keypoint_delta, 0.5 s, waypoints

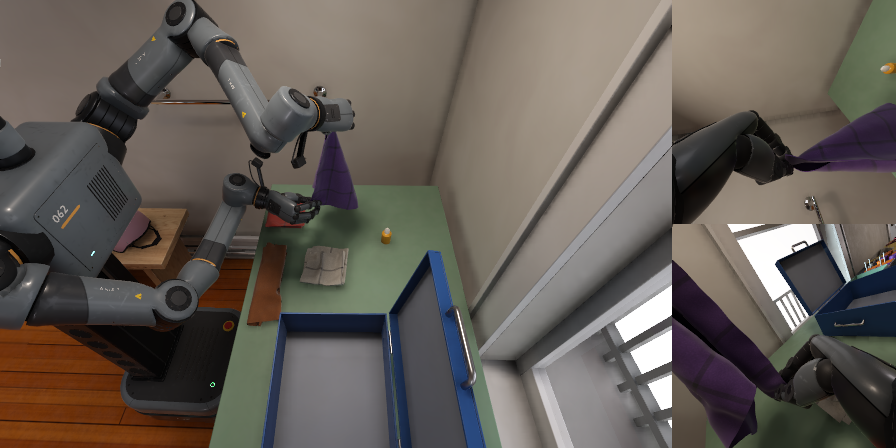R -72 670 654, 81 39 44, 48 0 -88, 0, tips 15 38 125, 24 50 125, 6 51 126, -13 48 121. L -18 439 690, -16 61 78, -98 1 -22, 0, tips 15 -39 124, 24 -50 125, 6 -47 124, -13 -48 121. Base. Camera 825, -2 76 65, 100 2 0

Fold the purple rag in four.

R513467489470527517474527520t504521493i499488495m500493497r499501500 L493489532506521482506522481t504482493i499512496m500504498r500499500 B500500500
